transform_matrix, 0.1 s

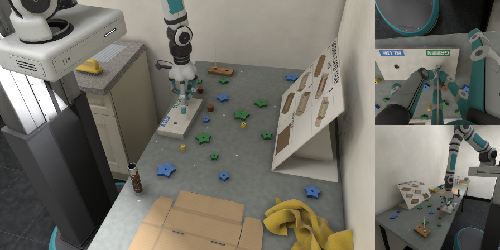R 290 325 869, 0 0 -100, 73 68 0, 0, tips 0 -5 146, 93 -30 143, 6 7 148, -6 7 147, -97 -31 142. Base. Camera 818 -552 1568, -40 66 -64, 88 46 -7
matrix: -0.682 0.732 -0.001 0.290 0.732 0.682 -0.003 0.325 -0.002 -0.003 -1.000 0.869; gripper: 0.000; thumb: 0.000 -0.005 0.146; index: 0.093 -0.030 0.143; middle: 0.006 0.007 0.148; ring: -0.006 0.007 0.147; little: -0.097 -0.031 0.142
base: 0.000 0.000 0.000

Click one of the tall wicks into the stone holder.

matrix: -0.682 0.732 -0.001 0.290 0.732 0.682 -0.003 0.325 -0.002 -0.002 -1.000 0.865; thumb: 0.000 0.000 0.143; middle: 0.004 0.003 0.145; ring: -0.004 0.004 0.145; little: -0.102 -0.033 0.138
